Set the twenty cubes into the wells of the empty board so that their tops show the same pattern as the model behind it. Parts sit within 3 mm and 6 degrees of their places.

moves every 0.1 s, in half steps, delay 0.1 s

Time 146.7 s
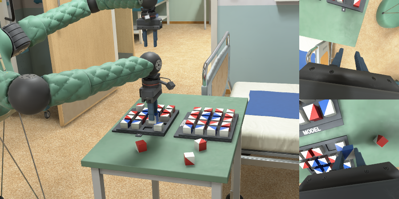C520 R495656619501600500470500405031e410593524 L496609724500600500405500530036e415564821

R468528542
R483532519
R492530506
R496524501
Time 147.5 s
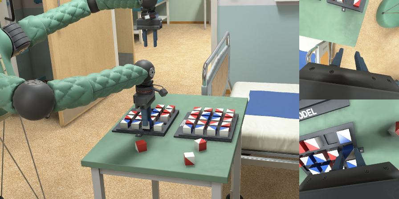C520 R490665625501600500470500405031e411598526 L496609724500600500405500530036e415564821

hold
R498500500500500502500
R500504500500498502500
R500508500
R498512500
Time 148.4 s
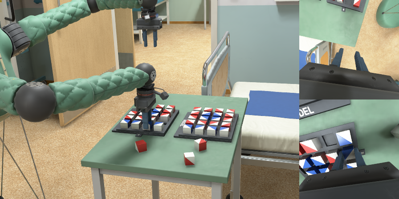C520 R491668625500600500470500404031e411599527 L496609724500600500405500530036e415564821

hold
hold
R498500500500500502510
R498500500500500502505
R498500500500500500500
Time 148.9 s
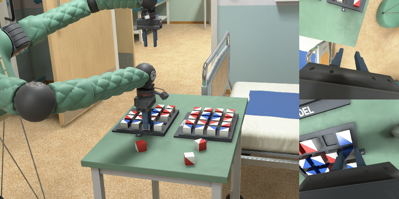C520 R491668625499600500470499405037e411599527 L496609724500600500405500530036e415564821

hold
R496494499
R496482499
R499470498
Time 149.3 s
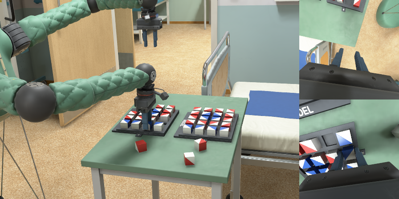C520 R491667625499600500470500404036e411599527 L496609724500600500405500530036e415564821

R499460498
R503460495500504500510
R519470482500514500500
R537484465500524500500
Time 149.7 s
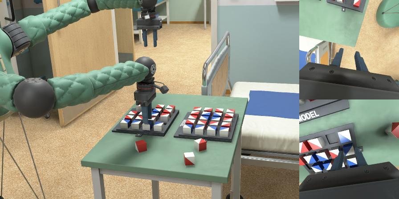C520 R492660624499600500466499406046e411596527 L496609724500600500405500530036e415564821

R558492446500532500500e506500510
R573496433500534498500e507500512
R583496427500538498500
R583496427500538500500
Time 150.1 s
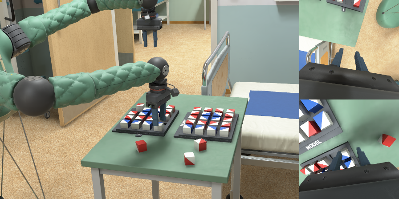C520 R508660610499600500443500418046e412595527 L496609723500600500405500530036e415564821

R581496426498538500500
R582496423499538498500
R581500424499538498500
R580506428500536498500
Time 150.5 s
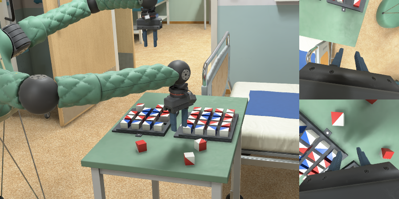C520 R526660595499600500423499437046e415595533 L496609724500600500405500530036e415564821

R570510438500534498500
R555510449499530498500
R532506466499520498500
R514502485
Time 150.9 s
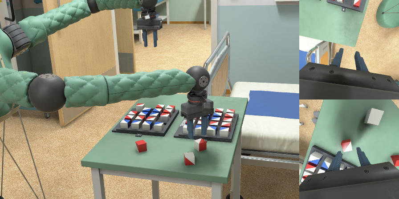C520 R538662584499600500411500454046e419597540 L497609724500600500405500530036e415564821

hold
hold
hold
hold
R499510498
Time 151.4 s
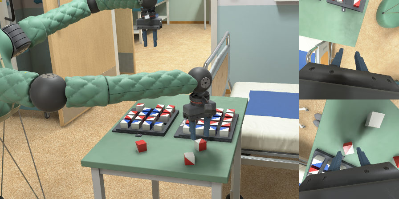C520 R539663583500600500411500455046e419597540 L496609724500600500405500530036e415564821

R499524498
R498530500
R498526500
R498518500
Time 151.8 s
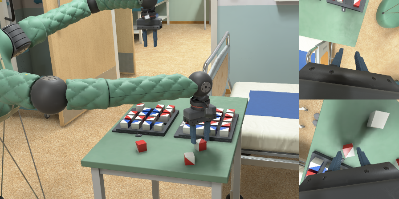C520 R539668583500600500411500455046e419600541 L496609724500600500405500530036e415564821

R496508499
hold
hold
R498496500500500500479
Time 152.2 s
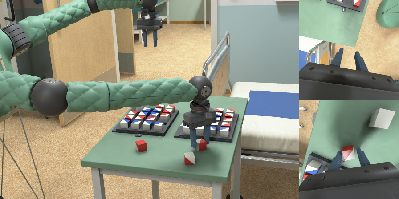C520 R539670583500600500411500455046e419601541 L496609724500600500405500530036e415564821

hold
hold
hold
R496492499
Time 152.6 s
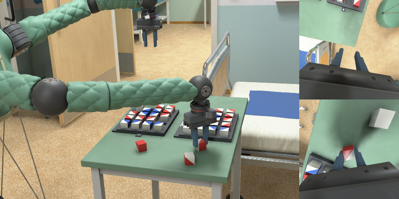C520 R539670583500600500411500455031e419601541 L496609724500600500405500530036e415564821

R495474503500502500500
R492452508500506500490
R480438524500516500500
R466436541500526500500
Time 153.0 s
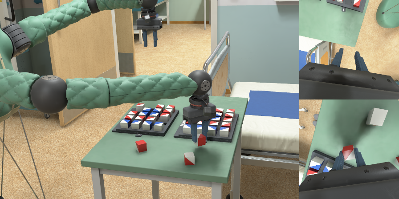C520 R538662586500600500408500460031e419597540 L496609724500600500405500530036e415564821

R455452559500530500500
R449476570500532500500
R445490578500534500500
R445494576502536500500
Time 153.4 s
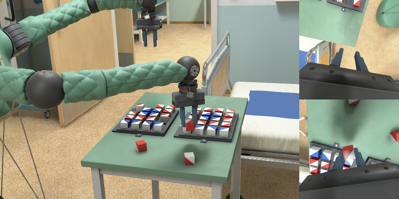C520 R527656601500600499401500483031e417593537 L496609724500600500405500530036e415564821

R445496576502536500500
R443498575502534500500
R443498575500534500500
R445498576500534500500
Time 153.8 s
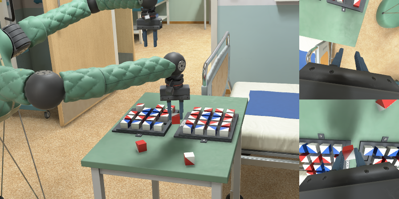C520 R516656617500600500400500509031e417593537 L496609724500600500405500530036e415564821

R448504572500532500500e513506526
R452516567502528500500e513512526
R464524549502518500500
R474530531
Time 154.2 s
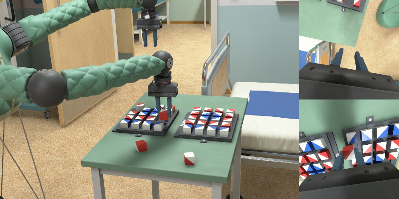C520 R506659631500600500404500529031e419594539 L496609724500600500405500530036e415564821

R489526512500504500500
R495522503
R498512500
R499504498
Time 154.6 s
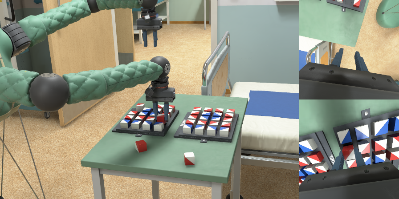C520 R505665633500600500405500530031e419597540 L496609723500600500405500530036e415564821

hold
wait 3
R496498499
R496502499502498500500
R498508500
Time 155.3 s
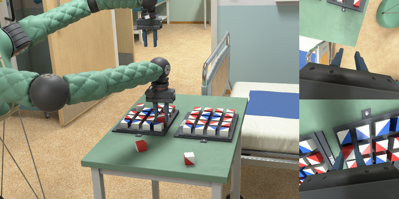C520 R505665633500600500405500530031e419598540 L496609724500600500405500530036e415564821

R499510498
R498510500
R498506500
hold
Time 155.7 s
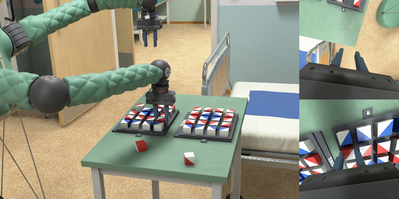C520 R505668633500600501404500529031e419599540 L496609724500600500405500530036e415564821

hold
hold
R497498497500500500510
R497498497500500500505
hold
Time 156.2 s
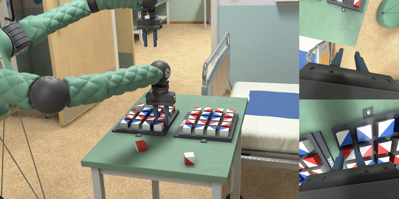C520 R505668633500600500404500529041e419599540 L496609724500600500405500530036e415564821

R498496500
hold
hold
R498488500
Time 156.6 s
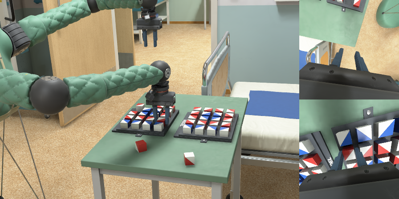C520 R505668633500600500404500529036e419599540 L496609724500600500405500530036e415564821

R498472500
R499458494502500499500
R502450484507498497500
R506456464513494497510
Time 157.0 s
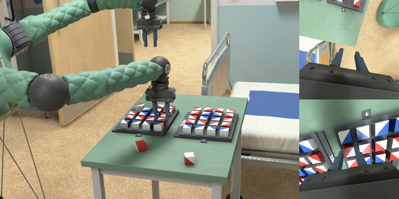C520 R506661631501600502404500529036e418596538 L496609724500600500405500530036e415564821

R514470442519490496500
R518488422522488495500
R522494415524488493500
R523498411526488494500
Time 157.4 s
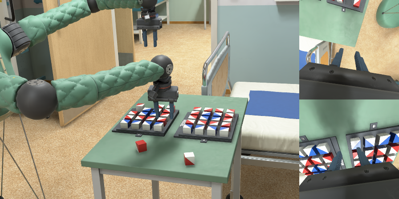C520 R510657616503598518402500521046e410600525 L496609723500600500405500530036e415564821

R523498411526488496500
R525496409526488496500
R524496415526488496500
R523498411526490496500
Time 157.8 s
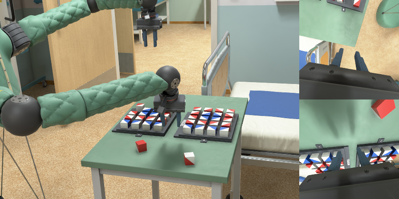C520 R515657598504593537401499512046e402607516 L496609724500600500405500530036e415564821

R523498411526490496500
R523498411525488498500
R522496413525488498500
R522502413525488500500
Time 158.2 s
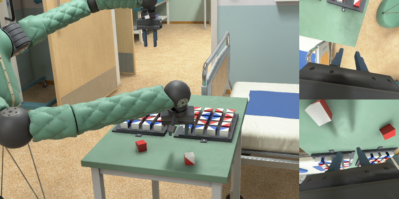C520 R521657578501584554400500503046e398614512 L496609723500600500405500530036e415564821

R523506411525488500500
R521512419523488499500
R518514432520490501500
R511510453516492500500
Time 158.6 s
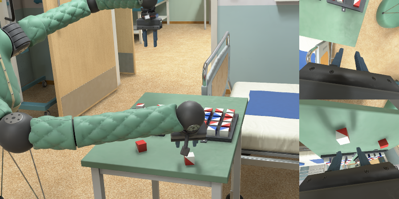C520 R526660561496574568400500495046e401618517 L496609723500600500405500530036e415564821

R504506474508496500500
R498502489
R497498497500500500500
hold
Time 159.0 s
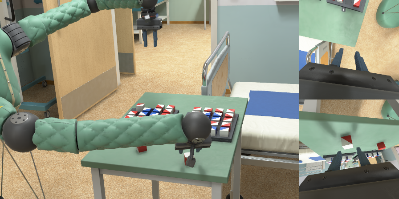C520 R527661558495571570400500493046e402619519 L496609724500600500405500530036e415564822

hold
R498514500
R500528500
R498536500
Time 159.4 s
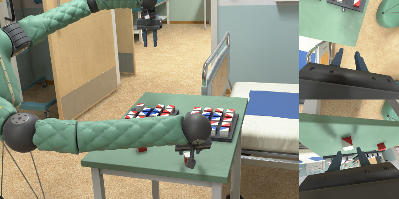C520 R527665558495571570400500493046e403620520 L496609724500600500405500530036e415564821

R498530501
R496518499
R496506499
R496500499
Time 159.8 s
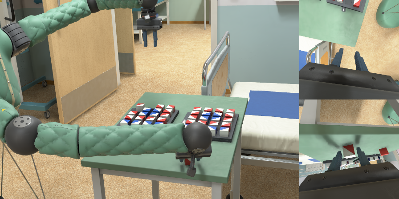C520 R527670558495571570400500493046e403622521 L496609724500600500405500530036e415564821

hold
R498498500500500500479
hold
hold
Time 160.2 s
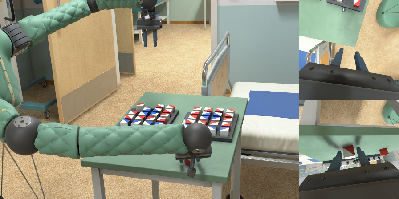C520 R527670558494571570400500493036e403623521 L496609724500600500405500530036e415564821

hold
hold
hold
R496484501
R495464503498498500490
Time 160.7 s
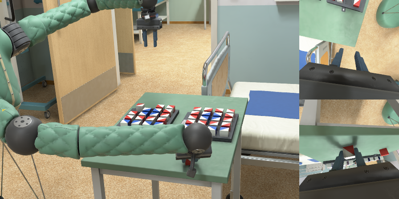C520 R527669558494571570400500493031e403622521 L496609724500600500405500530036e415564821

R491444514492494498500
R483428531482486498500
R475430547476482496500
R469444561472478496500
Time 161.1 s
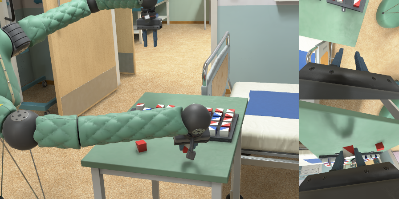C520 R524656564490579561401500484031e403614518 L496609724500600500405500530036e415564822

R466468566473478494500
R468484568473478494500
R466494568473478492500e519474517
R465494572472476489500
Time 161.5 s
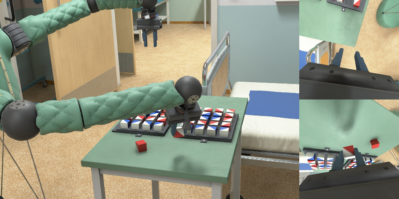C520 R518653579486590541405500468031e404607518 L496609723500600500405500530036e415564821

R464494568472478489500
R466494568476478490500
R468496568476478488500
R468498568475478486500
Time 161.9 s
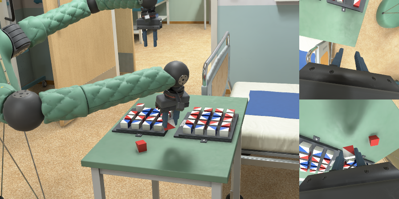C520 R511652594489597520412500452031e406601520 L496609724500600500405500530036e415565821

R467496570475478484500
R465496570477478484500
R466496568477478484500
R466496566477478482500
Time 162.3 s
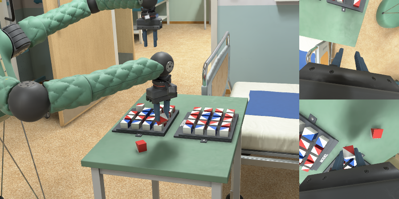C520 R504652609499600501421500439031e410596524 L496609724500600500405500530036e415565821

R466496568478478480500
R466498568480478481500
R468496568482478479500
R468496568482478479500
